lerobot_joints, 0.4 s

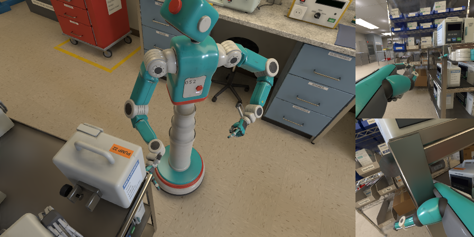R joints 7 29 -17 94 132 48 -16, 417 -264 827, 96 12 -27, 12 -99 -1, 60, tips 10 -4 82, 14 66 83, 3 66 82, -8 66 80, -19 66 69. L joints 5 70 -45 112 6 25 90, 260 106 842, -4 -86 -51, -90 25 -36, 0, tips 22 -51 63, 19 -73 80, 3 -27 42, -6 -25 39, -15 -24 36. Torso joints 330. Camera 702 -271 1563, -61 20 -77, 27 96 4
{"right_j1.pos": 7.3, "right_j2.pos": 28.8, "right_j3.pos": -17.2, "right_j4.pos": 93.9, "right_j5.pos": 132.3, "right_j6.pos": 48.4, "right_j7.pos": -16.5, "right_grip.pos": 94, "right_thumb_x.pos": 9.7, "right_thumb_y.pos": -3.9, "right_thumb_z.pos": 82.4, "right_index_x.pos": 13.8, "right_index_y.pos": 65.9, "right_index_z.pos": 83.1, "right_middle_x.pos": 2.9, "right_middle_y.pos": 65.9, "right_middle_z.pos": 82.5, "right_ring_x.pos": -8.1, "right_ring_y.pos": 66.2, "right_ring_z.pos": 80.3, "right_little_x.pos": -18.5, "right_little_y.pos": 65.7, "right_little_z.pos": 69.2, "left_j1.pos": 5.1, "left_j2.pos": 70.1, "left_j3.pos": -45.4, "left_j4.pos": 112.2, "left_j5.pos": 6.0, "left_j6.pos": 24.6, "left_j7.pos": 89.8, "left_grip.pos": 0, "left_thumb_x.pos": 22.0, "left_thumb_y.pos": -51.5, "left_thumb_z.pos": 62.6, "left_index_x.pos": 18.8, "left_index_y.pos": -72.5, "left_index_z.pos": 79.8, "left_middle_x.pos": 3.4, "left_middle_y.pos": -26.6, "left_middle_z.pos": 42.0, "left_ring_x.pos": -6.2, "left_ring_y.pos": -24.6, "left_ring_z.pos": 38.7, "left_little_x.pos": -14.7, "left_little_y.pos": -24.4, "left_little_z.pos": 36.4, "t1.pos": 329.9}

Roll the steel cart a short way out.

{"right_j1.pos": -2.8, "right_j2.pos": 33.1, "right_j3.pos": -14.1, "right_j4.pos": 105.7, "right_j5.pos": 133.7, "right_j6.pos": 51.4, "right_j7.pos": -17.0, "right_grip.pos": 95, "right_thumb_x.pos": 9.7, "right_thumb_y.pos": -4.0, "right_thumb_z.pos": 82.8, "right_index_x.pos": 14.0, "right_index_y.pos": 66.5, "right_index_z.pos": 82.4, "right_middle_x.pos": 2.3, "right_middle_y.pos": 66.2, "right_middle_z.pos": 82.1, "right_ring_x.pos": -8.1, "right_ring_y.pos": 65.7, "right_ring_z.pos": 80.2, "right_little_x.pos": -18.4, "right_little_y.pos": 65.9, "right_little_z.pos": 69.3, "left_j1.pos": 5.0, "left_j2.pos": 70.2, "left_j3.pos": -45.3, "left_j4.pos": 112.3, "left_j5.pos": 6.1, "left_j6.pos": 24.6, "left_j7.pos": 89.7, "left_grip.pos": 0, "left_thumb_x.pos": 21.7, "left_thumb_y.pos": -51.7, "left_thumb_z.pos": 62.2, "left_index_x.pos": 18.8, "left_index_y.pos": -73.0, "left_index_z.pos": 80.0, "left_middle_x.pos": 3.4, "left_middle_y.pos": -26.6, "left_middle_z.pos": 41.9, "left_ring_x.pos": -6.2, "left_ring_y.pos": -24.7, "left_ring_z.pos": 38.6, "left_little_x.pos": -14.6, "left_little_y.pos": -24.4, "left_little_z.pos": 36.3, "t1.pos": 329.9}
